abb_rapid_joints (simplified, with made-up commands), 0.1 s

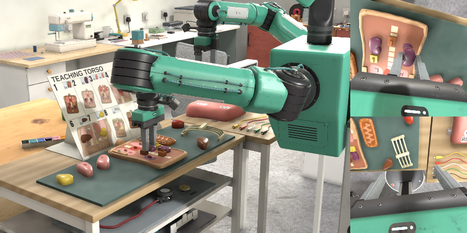R joints 111 40 -89 114 -69 97 -104, 481 -142 1035, 0 0 -100, 0 -100 0, 110. L joints 108 44 -116 115 -83 73 61, 517 198 849, -1 0 -100, 10 100 0, 26. Torso joints 519. Camera -296 1529 1411, 46 -84 -29, -88 -47 0
T_ROB_R: MoveAbsJ [111.3,40.1,-88.8,114.3,-69.0,96.7,-104.4], v10, fine, tool0;
T_ROB_R: g_MoveTo 110.0;
T_ROB_L: MoveAbsJ [108.2,44.3,-115.7,115.0,-83.2,73.4,61.1], v10, fine, tool0;
T_ROB_L: g_MoveTo 26.5;
Set_torso [518.8];

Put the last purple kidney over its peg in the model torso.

T_ROB_L: MoveAbsJ [107.7,43.8,-115.5,115.0,-83.9,72.9,59.5], v60, fine, tool0;
T_ROB_L: g_MoveTo 22.6;
